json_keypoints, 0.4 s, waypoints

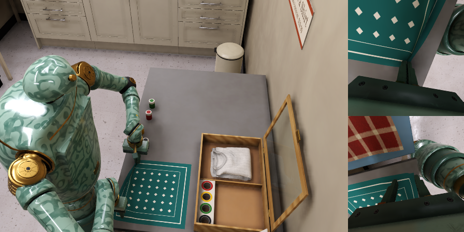R 251 -137 37, 0 5 -100, -100 2 0, 44. L 278 155 13, -1 -5 -100, -100 1 1, 2. Base. Camera 579 -725 1261, -10 69 -72, 99 13 -1
{"right": {"points": [251.1, -142.8, 156.8, 283.2, -137.4, 36.9, 219.1, -136.4, 37.0]}, "left": {"points": [278.3, 161.3, 133.3, 266.7, 155.0, 13.5, 288.5, 154.8, 13.4]}, "base": [0.0, 0.0, 0.000]}

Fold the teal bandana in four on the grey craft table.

{"right": {"points": [252.2, -140.9, 151.8, 284.2, -135.7, 31.9, 220.0, -134.6, 32.1]}, "left": {"points": [278.3, 161.8, 131.0, 266.6, 155.5, 11.1, 289.5, 155.3, 11.1]}, "base": [-0.2, -0.4, 0.000]}
